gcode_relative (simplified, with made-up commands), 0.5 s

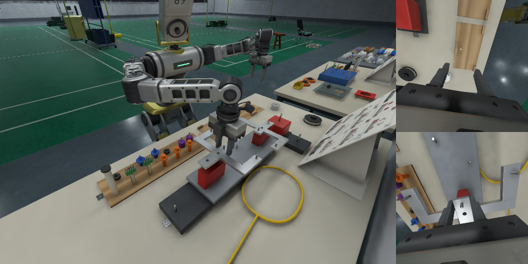R 565 -189 161, 0 0 -100, 100 2 0, 36. L 330 340 225, 0 1 -100, -100 8 0, 58. Base. Camera 846 -560 559, -60 54 -58, 66 75 1

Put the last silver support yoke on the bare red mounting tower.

T1 G91 G1 X0.6 Y0.1 Z-10.8 A0.0 B0.0 C0.0 S25.3
